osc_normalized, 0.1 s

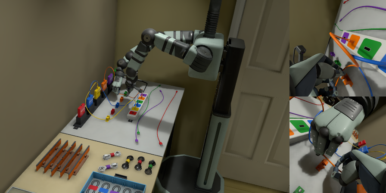R 555 55 39, 0 0 -100, 1 100 0, 0, tips 14 33 91, 16 44 92, 5 38 53, -8 36 47. L 491 51 51, 33 0 -94, 1 100 0, 0, tips 13 -35 106, 13 -46 106, 6 -38 53, -8 -36 47. Base. Camera 52 1710 945, 17 -87 -46, -97 -24 10

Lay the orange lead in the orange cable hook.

[-0.001, -0.008, -0.021, 0.000, 0.000, 0.000, 1.00, 0.000, 0.000, 0.000, 0.000, 0.000, 0.000, 0.000, 0.000, 0.000, 0.000, 0.000, 0.000, -0.004, -0.009, -0.020, 0.000, 0.000, 0.000, 1.00, 0.000, 0.000, 0.000, 0.000, 0.000, 0.000, 0.000, 0.000, 0.000, 0.000, 0.000, 0.000, 0.000, 0.000, 0.000]
